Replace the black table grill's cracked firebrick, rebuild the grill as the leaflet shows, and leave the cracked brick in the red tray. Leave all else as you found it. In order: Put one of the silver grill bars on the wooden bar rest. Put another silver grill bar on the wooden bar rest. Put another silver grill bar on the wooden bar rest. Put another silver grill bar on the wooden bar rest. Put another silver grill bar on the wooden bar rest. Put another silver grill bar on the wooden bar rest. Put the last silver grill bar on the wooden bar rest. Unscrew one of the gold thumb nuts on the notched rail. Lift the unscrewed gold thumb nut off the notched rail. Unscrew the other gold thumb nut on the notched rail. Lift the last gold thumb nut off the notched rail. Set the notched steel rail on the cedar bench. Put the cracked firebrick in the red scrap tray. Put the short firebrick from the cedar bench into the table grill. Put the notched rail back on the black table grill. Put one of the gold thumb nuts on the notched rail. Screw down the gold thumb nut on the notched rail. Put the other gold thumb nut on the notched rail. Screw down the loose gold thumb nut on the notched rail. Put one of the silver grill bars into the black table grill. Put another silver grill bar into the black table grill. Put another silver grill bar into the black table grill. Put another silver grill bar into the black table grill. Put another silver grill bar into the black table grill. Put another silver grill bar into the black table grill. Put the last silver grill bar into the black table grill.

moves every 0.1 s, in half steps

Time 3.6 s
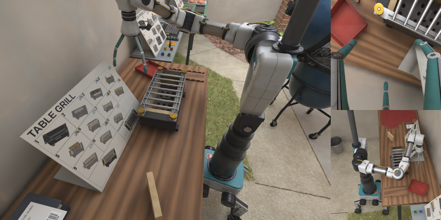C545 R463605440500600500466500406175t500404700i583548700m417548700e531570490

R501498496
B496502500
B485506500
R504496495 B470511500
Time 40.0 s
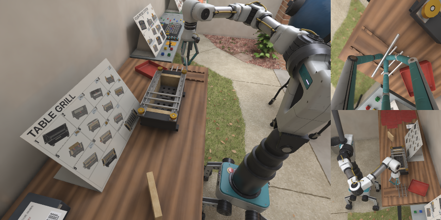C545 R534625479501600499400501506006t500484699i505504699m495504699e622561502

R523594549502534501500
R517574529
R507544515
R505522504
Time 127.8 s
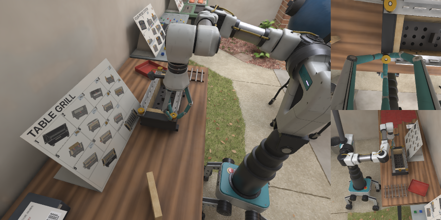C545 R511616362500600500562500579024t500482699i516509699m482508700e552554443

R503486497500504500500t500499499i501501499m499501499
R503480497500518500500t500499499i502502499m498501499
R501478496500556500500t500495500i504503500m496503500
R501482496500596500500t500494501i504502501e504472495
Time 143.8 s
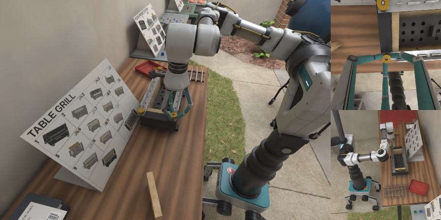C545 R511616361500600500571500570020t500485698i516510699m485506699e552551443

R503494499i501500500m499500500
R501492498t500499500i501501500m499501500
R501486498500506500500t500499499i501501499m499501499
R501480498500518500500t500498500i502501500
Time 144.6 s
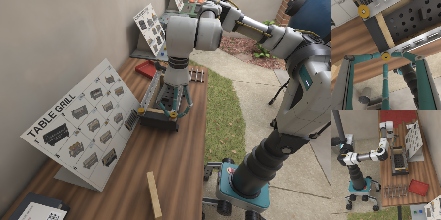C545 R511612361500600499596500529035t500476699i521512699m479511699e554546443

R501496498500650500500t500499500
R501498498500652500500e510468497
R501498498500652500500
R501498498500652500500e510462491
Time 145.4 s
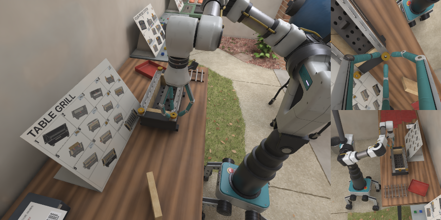C545 R511612361500600500509500400036t500475699i521512699m478512699e558532440

R503498499500650500500
R501498498500652500500e519450481
R501498496500652500500
R501498496500652500500e521450476
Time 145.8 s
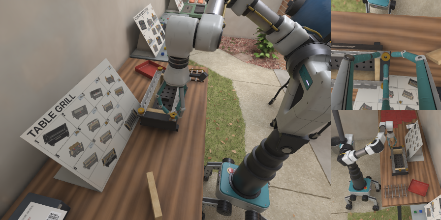C545 R511612362500600500437500422037t500475699i521512699m478512699e561524437

R501504496500650500500
R501512498500644500500e519456471
R501518498500610500500e513470475
R501520498500570500500
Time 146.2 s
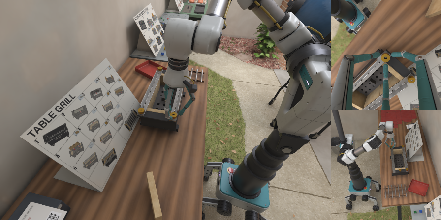C545 R511614361500600500400500504037t500475699i521512699m478512699e564516432

R503514499
hold
hold
hold
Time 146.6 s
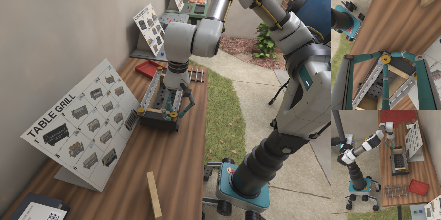C545 R511616361500600500402500518037t500475699i521512699m478512699e564515431

R501500498
hold
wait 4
Rt500505500i496498500m504498500
R501500496500498500500
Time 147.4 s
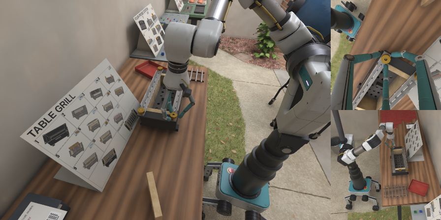C545 R511616362500600500402500518034t500477699i521512699m479512699e564516431

R501500496500494500500t500505500i496498500m504498500
R501498498500488500500t500505500i496498500m504498500
R501498498500480500500i496498500m504498500
R501498498500466500500t500499500i496498500m499500500
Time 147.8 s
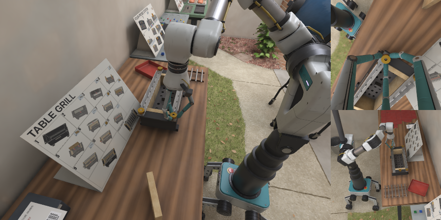C545 R511616362500600500401500512024t500482700i516510700m483510700e564517432

R501498496500432500500t500505498i495497498m506497498e488526517
R501498496500394500500t500515495i484489493m519490493
R501498498499368502500t500517494i483488492m520489492e480546527
R501498498499356502500t500519494i481485491m522487491
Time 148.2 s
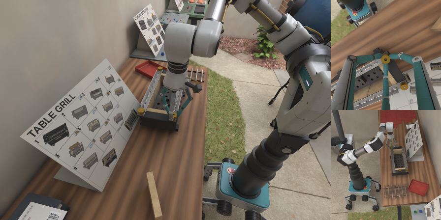C545 R511616361500600500408500461021t500483699i513510699m485509699e561522435

R501498498499354502500t500520493i480484490m523486490e481550525
R501498498500354500500t500522492i476482489m526484489
R501498498502352501500t500525491i473480487m528482487e482546515
R501498496502352501500t500528489i470478484m531480485
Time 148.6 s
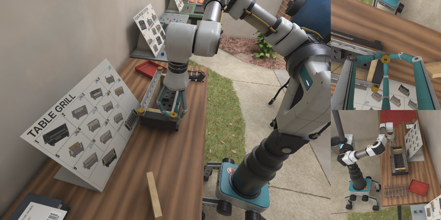C545 R511616362500600499469500405020t500483699i513509699m486509699e558530440

R501498496500352500500e487540512
R499498497500352500500t500527489
R499498497500352500500i471478484
R499498496500352500500e488540509
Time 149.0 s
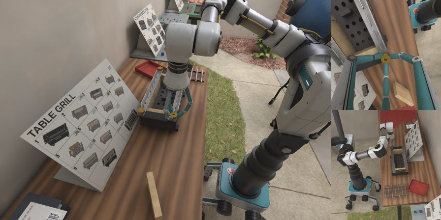C545 R511616362500600500553500415020t500484698i513509699m486509699e556538442

R499498496500354500500
R499498496500354500500
R499498496499352502500i471476484m529479485e492536506
R501498496499352502500
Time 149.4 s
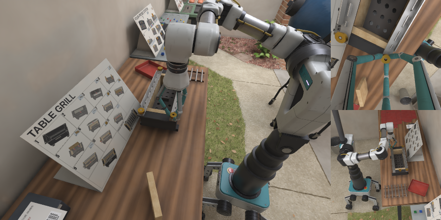C545 R511616362501600500597499474020t500484698i513509699m486509699e554544443

R501496496499352502500
R501498496500360500500e493528502
R501494496500400500500m529477485
R502490494500446500500
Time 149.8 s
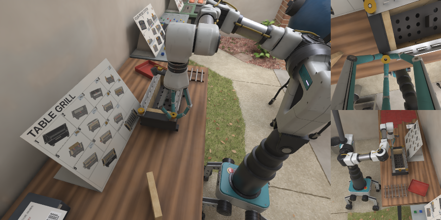C545 R511616362500600500580500560020t500484698i513509699m486509699e553548443

R502488494
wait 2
R501496496
hold
Rt500527490i471476484m528477485
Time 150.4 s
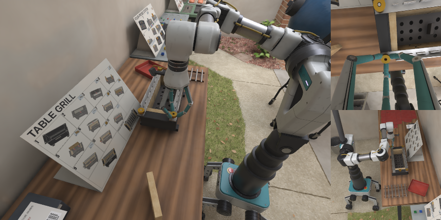C545 R511615362500600499575500566020t500484698i513509699m486509699e553548443

R499488496
R497470497500506500500
R483460500500520500500
R464466506502542501500
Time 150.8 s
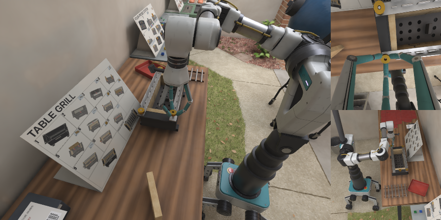C545 R510612362500600499576500565020t500483699i513508699m486508699e553547442

R447480511502560501500t500520493i481481490m519483491
R438492514500570500500t500519494i482482491m518483492e495488483
R442508513500574500500
R454528511500574500500t500522493
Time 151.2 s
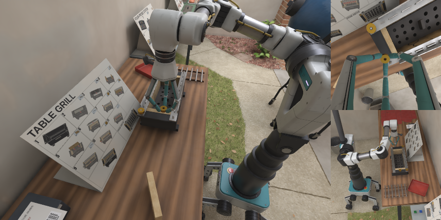C545 R501609364501600499593500536020t500482699i513507699m485507699e553544439

R470542506501562503500
R486550504501540503500
R496540499501520503500
hold
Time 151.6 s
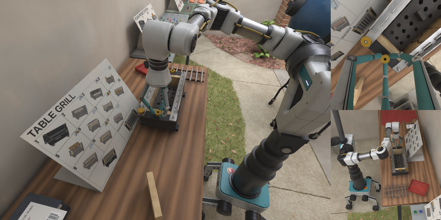C545 R496617365500600500600500503020t500482699i513507699m485507699e552548439

Rt500523492i483482491
hold
hold
Rt500490500i508505500m491505500
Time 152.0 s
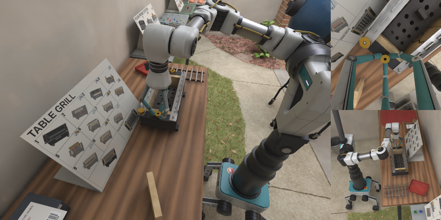C545 R496618365500600500600500502020t500482699i513507699m485507699e552548439

Rt500491499i507504498m492504499
Rt500491500i506504498
Rt500495500i510507500m492506500
Rt500500501i506504502m496504501
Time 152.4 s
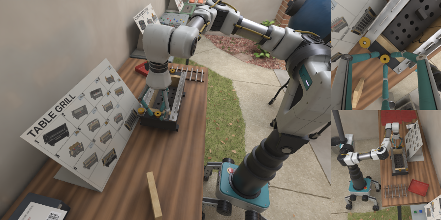C545 R496618365500600500600500502040t500472699i522512697m476512698e552548439

Rm499502501
Ri500500502
Rt500501500
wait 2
R501480498
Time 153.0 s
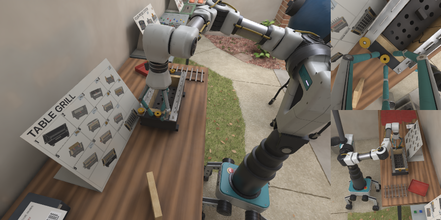C545 R496618365500600500600500502044t500473699i526515700m475514699e552548439

R504460499
R513442511e511470510
R525440530499504502500e524462534
R549454564500510506500
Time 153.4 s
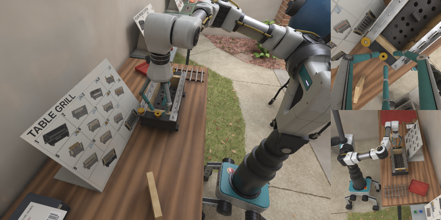C545 R498611367499600500600501502044t500473699i526515700m475514699e553544441

R573474594500518511500
R589488614500524513500
R596496623502526513500e595490638
R594500618502524513500
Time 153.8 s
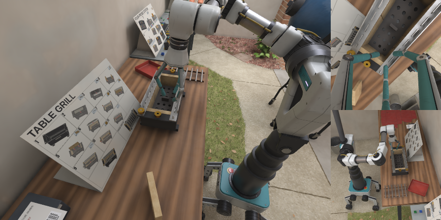C545 R510607385492600500599508490044t500473699i526515700m475514699e566541462

R586506605502522511500
R564518578
R540528548503508503500
R520524522503504499500
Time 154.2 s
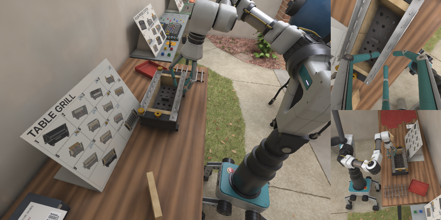C545 R521609400486599502597514481044t500473699i526515700m475514699e579542477

R508514507
hold
hold
hold
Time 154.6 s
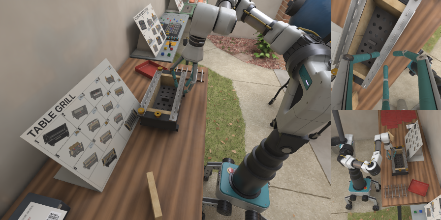C545 R523612402487599503597514479044t500473699i526515700m475514699e580543478

Rt500513500i496498500m504498500
R501498496t500514500
Rt500510500
hold
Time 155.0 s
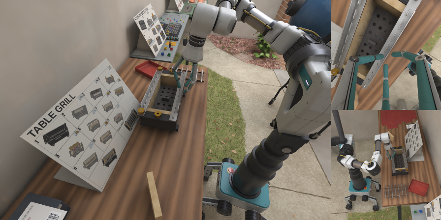C545 R523612402487599503597514479029t500487699i522513700m479512699e580543478

hold
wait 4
R500510500
R499522502
R499530502
